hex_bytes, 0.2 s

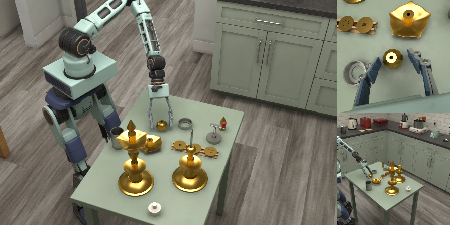R -42 1300 1436, 8 82 -57, -99 1 -13, 75. Base. Camera 2132, 0 65 76, 100 1 0

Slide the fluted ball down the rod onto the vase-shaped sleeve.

800800800800800800BFC800800800
